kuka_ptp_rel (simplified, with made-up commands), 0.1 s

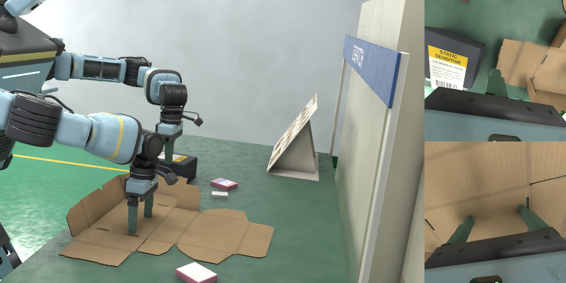R joints 109 14 -103 78 -93 74 -115, 537 -49 15, 0 0 -100, 0 -100 0, 99. L joints 110 49 -91 101 86 -86 53, 508 256 96, 0 0 -100, -1 -100 0, 0. Torso joints 417. Base. Camera 961 -1236 552, -20 95 -24, 97 23 9

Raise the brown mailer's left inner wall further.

R: PTP_REL {A1 -0.01, A2 0.01, A3 0.01, A4 -0.03, A5 0.01, A6 -0.01, A7 -0.05}
R: GRIP(100.0)
L: PTP_REL {A1 -1.28, A2 0.44, A3 -0.37, A4 -0.10, A5 -1.05, A6 1.20, A7 -0.39}
